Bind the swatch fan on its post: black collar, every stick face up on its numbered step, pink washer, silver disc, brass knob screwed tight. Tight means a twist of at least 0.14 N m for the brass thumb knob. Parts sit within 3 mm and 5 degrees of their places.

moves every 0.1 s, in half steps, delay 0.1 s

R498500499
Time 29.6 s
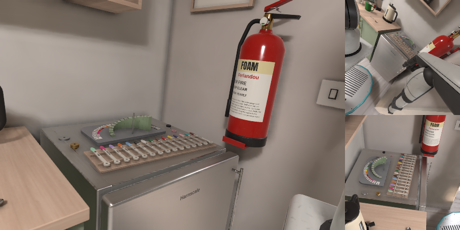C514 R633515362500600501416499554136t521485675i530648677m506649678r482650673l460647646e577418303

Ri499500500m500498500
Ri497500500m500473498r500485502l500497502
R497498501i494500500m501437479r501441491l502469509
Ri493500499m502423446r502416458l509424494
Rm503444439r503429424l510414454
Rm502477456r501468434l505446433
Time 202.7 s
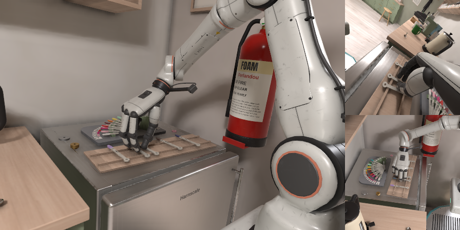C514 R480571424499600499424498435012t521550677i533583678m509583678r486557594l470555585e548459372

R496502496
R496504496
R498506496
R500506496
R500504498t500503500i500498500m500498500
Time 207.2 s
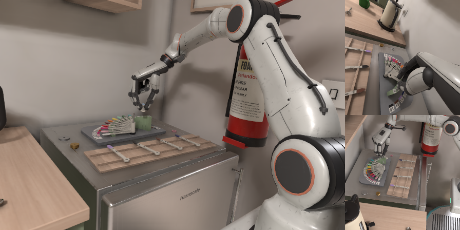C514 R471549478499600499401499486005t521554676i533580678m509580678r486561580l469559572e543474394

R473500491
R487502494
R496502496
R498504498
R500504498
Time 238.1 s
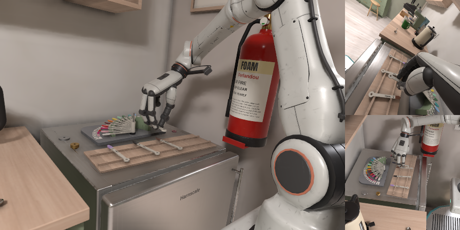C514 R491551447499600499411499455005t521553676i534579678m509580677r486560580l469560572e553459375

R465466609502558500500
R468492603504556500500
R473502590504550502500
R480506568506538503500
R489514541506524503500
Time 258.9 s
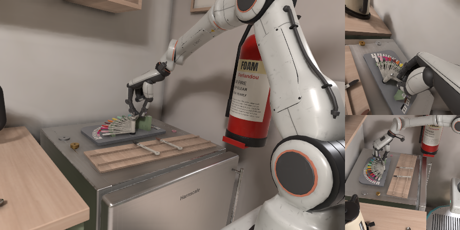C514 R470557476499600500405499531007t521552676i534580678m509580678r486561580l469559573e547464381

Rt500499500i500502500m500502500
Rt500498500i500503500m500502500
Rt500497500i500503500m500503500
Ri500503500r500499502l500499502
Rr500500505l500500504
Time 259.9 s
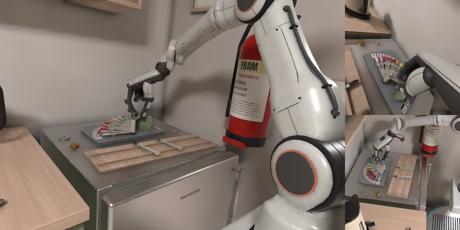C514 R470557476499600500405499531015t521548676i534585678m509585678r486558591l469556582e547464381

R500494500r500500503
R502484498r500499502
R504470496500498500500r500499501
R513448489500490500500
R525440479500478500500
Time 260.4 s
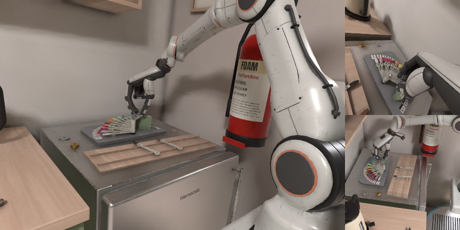C514 R471550476499600500404499528016t521548676i534585678m509585678r486557593l470556584e548463380

R547464457500458500500
R567494439498438500500t500501500i499499500m500498500
R578522433496430500500t501502500
R581536429496424500500t500500501m500499500
R579546427496424498500t500502500i500499500m500499500
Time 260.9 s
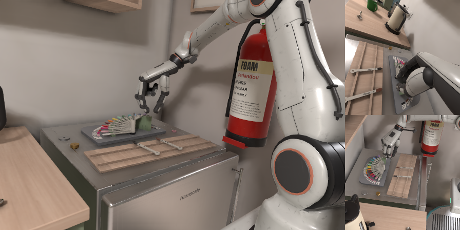C514 R488550461498600502404498474013t521549676i533584678m509583678r486557593l470556584e553461379

R581552427494424497500t501508498i500496499m500496498r500501497l500500498
R572552436494434497500t500501500i501500500m501500500r500500501l500500501
R558550448494446497500i500501500m500501500r500500501l500500501
R538542464495464495500i500502501
R520536482495482495500
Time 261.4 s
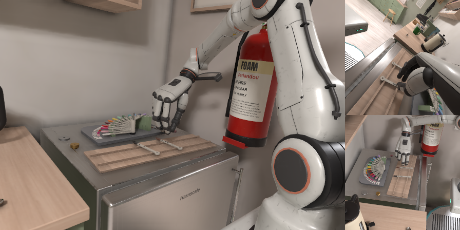C514 R505563446497600502431499427012t521550677i534583678m509583678r486557594l470556585e554462381

R507526491
R502512496496498498500
hold
hold
hold
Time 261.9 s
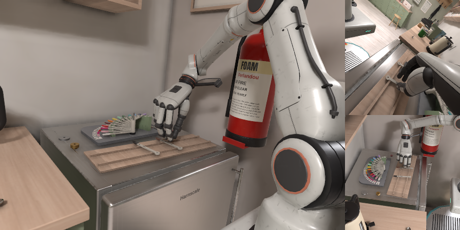C514 R505566445499600499433499425012t521550677i534583678m509583678r486557594l470556585e553464383

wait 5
R500506498
R502514498
R502520498
R502522498
R502518498
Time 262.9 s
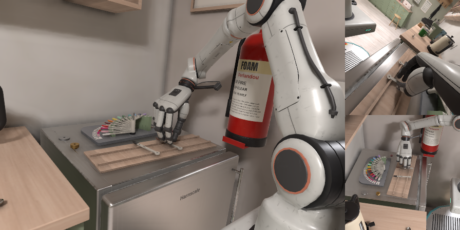C514 R506571445499600499433499425012t521550677i534583678m509583678r486557594l470556585e553465384

R502512498t500504500i500497500m500498500
R500508498502500500500t500506500i500494500m500495500
R500504498t500506500
Rt500502499i500498499m501500500
Rt500506498i499498499m500499499r500500499l500500499
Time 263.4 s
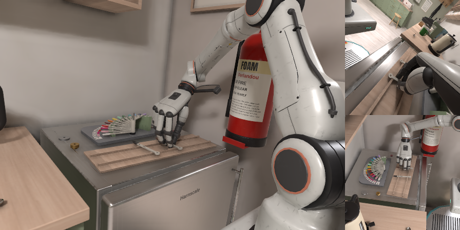C514 R506573445499600500433499425007t521552678i534580679m509581678r486557594l470556585e553465385

Rt501511496i499496498m500497498r500500496l501500496
Rt501514496i499494498m499495498
Rr500500496l501501496
Rt501512496i499494498m499494497r500500496l501501496
Rr500500496
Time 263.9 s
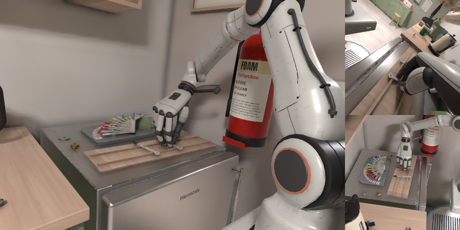C514 R506573445499600500433499425005t521554677i534580678m509581678r486557588l470556579e553465385

Rr500501496l501501497
R500498498m500495498r499501496l500501497
R500488498
R500474500500502500500r499501496l500501497
R495454505500506500500
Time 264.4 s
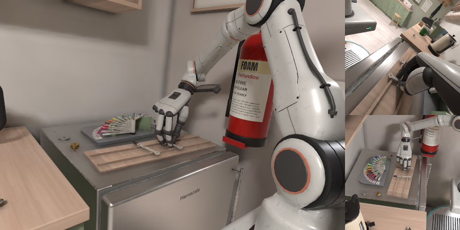C514 R505570445499600500433499426005t521554676i534580678m509581678r486558583l470558575e553464384

R488438517500512500500l500501498
R474424533500526500500r500502498l500501498
R462420548500538500500
R458424551500548500500
R458432551500556500500r499502499
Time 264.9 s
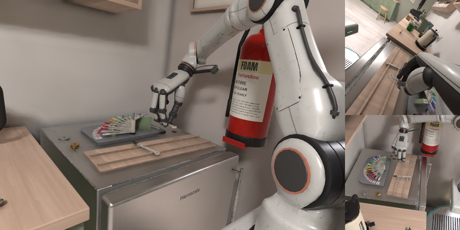C514 R497551455500600499415499447005t521554676i534580678m509581678r486560580l469559572e553463382

R465456542502560500500
R472478535504564502500
R477494527504564502500
R481498524504562502500
R481500524506562501500
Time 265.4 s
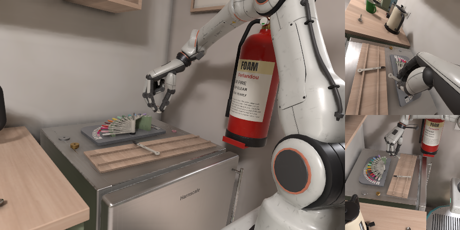C514 R490545465500600497400500503005t521554676i534580678m509581678r485561579l469559572e555459375

R481500524506562501500
R479500522506558503500
R484504520506552503500
R491512511504532500500
R496518504504514500500
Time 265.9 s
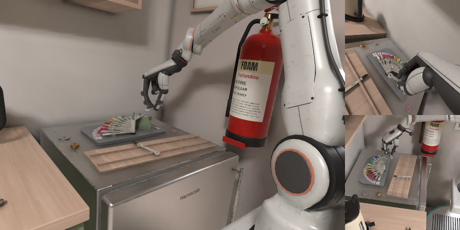C514 R485547471499600498412500548005t521554676i534580678m509581678r485561579l469559572e555456368

R500514500504504500500
hold
hold
hold
hold
hold
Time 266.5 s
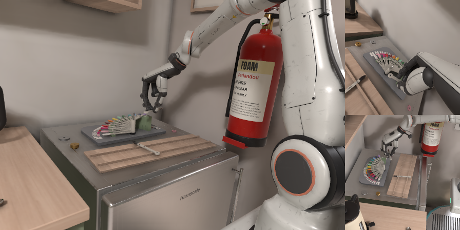C514 R485549471499600500413499550005t521554676i534580678m509581678r485561579l469559572e555456367

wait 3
R477498507t502514496i498492497m500493497
R452500517
R448504518
R458502515t502515495
R473500509
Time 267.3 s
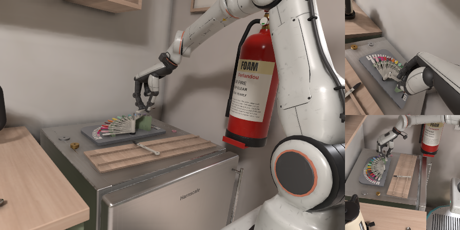C514 R475550475499600499413500550005t521554677i534579678m509580677r485561579l469559572e550459373

R486500502
R496504500
R500504500
R500504500
R500504500
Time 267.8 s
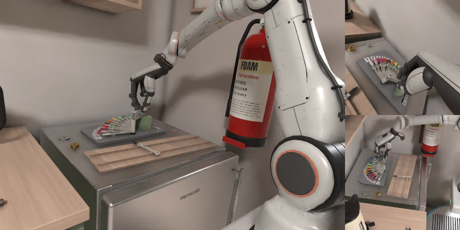C514 R473551475499600500413499550004t521554677i534579678m509580677r485561579l469559572e549460374

hold
R504502498
hold
R502500500
hold
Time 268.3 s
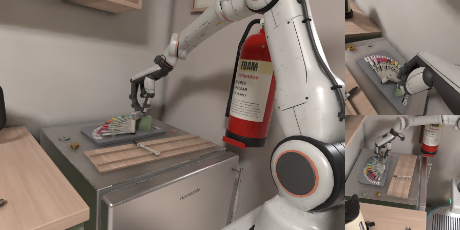C514 R473552476499600500413499550004t521554677i534579678m509580677r485561579l469559572e549460374

hold
hold
R502498500
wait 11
R500498496
R500502496
R500504498
R500508498
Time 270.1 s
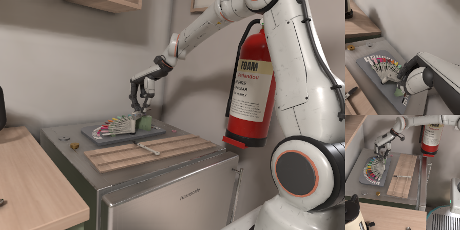C514 R473552476499600500413499550004t522554677i534579678m509580677r485561579l469559572e549460375

R500510498
R502514498
R502514498
hold
hold
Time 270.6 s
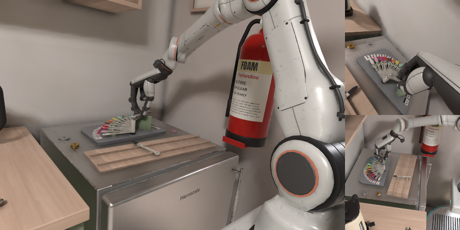C514 R473556476499600500413499550004t522554677i534579678m509580677r485561579l469559572e549460375

hold
Rt501507498i499497499m499496498
Rt500501500i500499500m500499500l500500501
Rt500499500i500501500m500501500l500500501
Rt500499500i500502500m500502500l501500500
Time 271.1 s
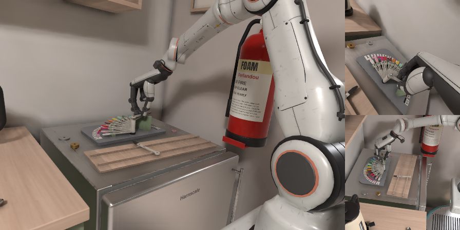C514 R473556476499600500413499550007t521552677i534580678m509581678r485561579l468559572e549460375

Rt500498500i500502500m500503500l501500500
Rt500498500i500503500m500503500
Rt500497500i500503500m500503500
Rm500501500r501497504l501497504
Rt500498500r500498504l500498504
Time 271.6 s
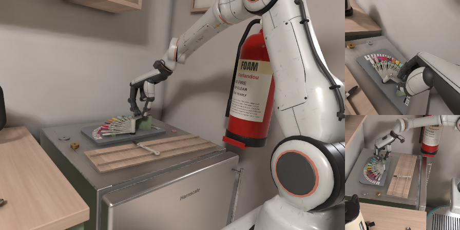C514 R473556476499600500413499550014t521549677i534584678m509585678r485560580l469559573e549460375

Rr500497509l501497508
Rr500499506l501499504
Rm500501500
Rr500500503l501500502
Rr500500503
R500490498r500500503l500500502
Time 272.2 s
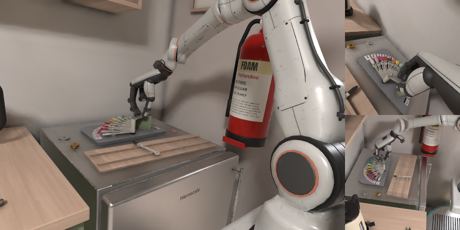C514 R473556476499600500413499550016t521548677i534585678m509585678r486558590l469556581e549460375

R500480498r500500503l500500503
R503464492500496500500
R506448483500486500500r500499502l501500502
R512450465500470500500
R519476440500450500500
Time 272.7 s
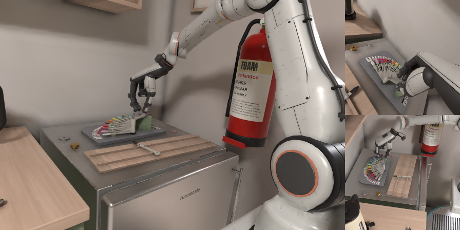C514 R473547473499600501410499543016t521548677i534585678m509586678r486557594l470556584e551459372

R525504420498434500500
R527520408498424500500
R529532403496418500500t500502499i500499500
R530540401496418500500t501506498i500497499m500498499r500500498l500500499
R529546405494420497500t500501500i500499500m499500500r500501500l500500501
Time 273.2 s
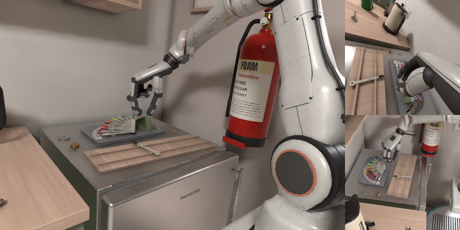C514 R480551451498600502402499479014t521549676i534584678m509586678r486557594l470556584e552458371

R527546410494424497500t500504499i500498499m500498499r500500499l501500500
R521544420494434497500t500507498i499497499m500497499r500501497l501500497
R517540440494450497500t501511496i499495498m500495498r500500496
R513538457494464497500t501508498r500500496l501500496
R509532479494482497500t499492503i501503502m500502502r500500503l500500503
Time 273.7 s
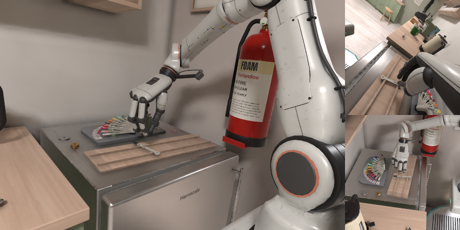C514 R485562431498600501431500428000t522560673i533579676m509581676r486557590l470556581e549459373

R505524491i501505502r500500503l500500503
hold
Ri500501500r500500502l500500501
hold
hold
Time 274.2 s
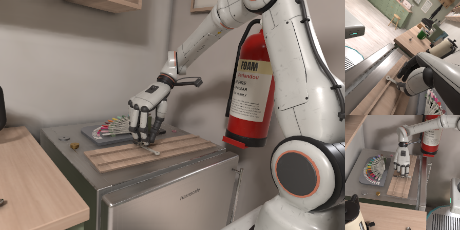C514 R486566429499600499434499425012t521550677i534583678m509584678r486557594l470556584e548460374

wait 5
R500506500
R502514500
R502520498
R502522498
R502520498
